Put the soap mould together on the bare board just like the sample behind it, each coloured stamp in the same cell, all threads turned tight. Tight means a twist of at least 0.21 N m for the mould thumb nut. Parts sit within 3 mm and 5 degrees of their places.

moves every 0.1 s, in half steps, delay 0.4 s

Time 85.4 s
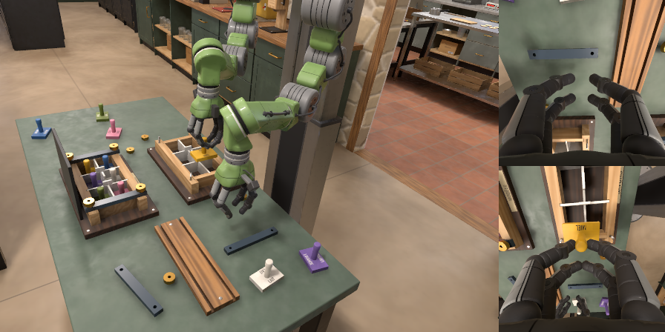C534 R480635475500600499586500551013t519485647i518514647m482506643r482493643e495594547 L502651421500600500414500449020t518518646i518482646m482482647r482518646e545601484

R437506569500580500500t500509496i500487495m500495498r500504498e488502550 L561508416499486502500e501498448
R428508579501594498500e491506554 L569508407500486500500e502496436
R425508584503602499500i500488495m500496498e490508551 L561506416500488500500e501492441
R422508585502602501500t500508497e492504548 L548506436498490499500e504492455
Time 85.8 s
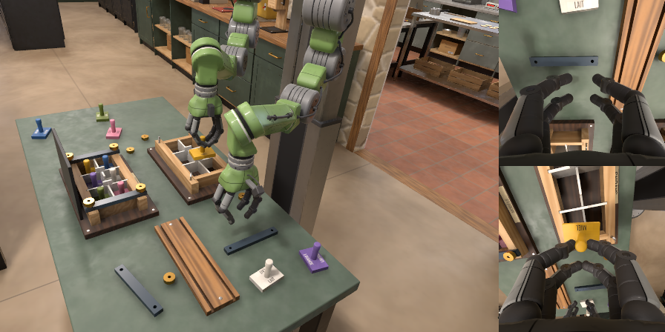C534 R477635478500600500593500538013t519485647i518514647m482506644r482494643e494595550 L506652416500600500415500448032t518524646i518476646m482477646r482523646e545601481

R426510583502598501500t500509497i500487495e495508540 L529506464e503494473
R432510577502590501500m500495498e495508533 L514504486
R447512561502570501500e496504521 L504502498
R461512544502550501500 L502500501
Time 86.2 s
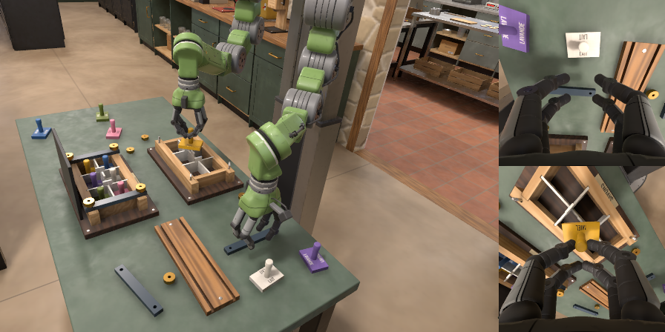C534 R463636493500600499597499476013t519485646i518514647m482506644r482494644e492597561 L518654398500600501420500440036t518526646i518474646m482474646r482526646e545600470

R479512524502528501500
R492512512i500488496m500497499r500503499
R501510503500502500500
R502508501
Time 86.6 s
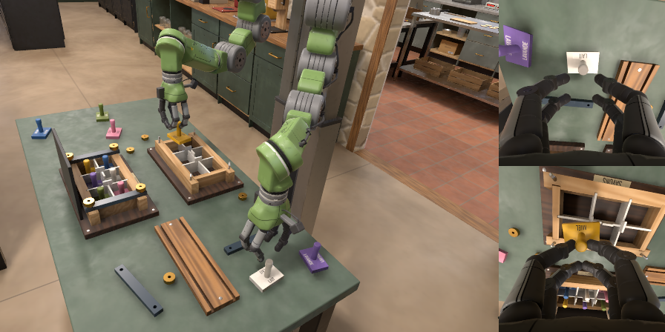C534 R450639507500600499565499424013t519485647i518514647m482506644r482494643e492598569 L522655393500600501421500438036t518526646i518474646m482474646r482526646e546599466

R501506503t500507497i500489495m500497499r500503499
Rm500498499r500502499
R501500503
Ri500490496
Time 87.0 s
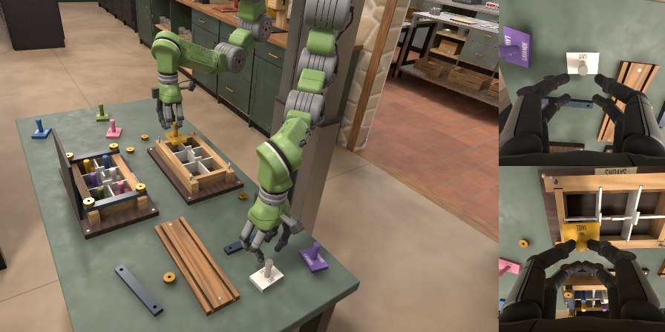C534 R447641510500600500555500416013t519486647i518514647m482506644r482493644e492600570 L522655393500600500421500438036t518526646i518474646m482474646r482526646e546599466

Rt500508497i500489496m500497499r500503499
Ri500488495m500496498r500504498
R501500503t500509496
R499504504500502500500
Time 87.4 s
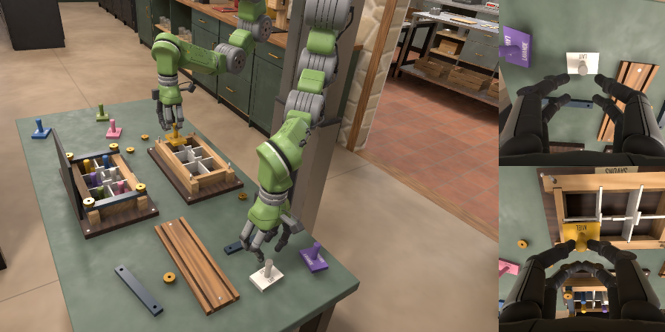C534 R447642510500600500555500416013t519485647i518514646m482506644r482493644e492600570 L522655393500600500421500438036t518526646i518474646m482474646r482526646e546599466

R498508503500504500500
R498516503i500487495m500495498r500505498
R499522502t500510496i500485494
R501524503m500494497r500506497
R501524503
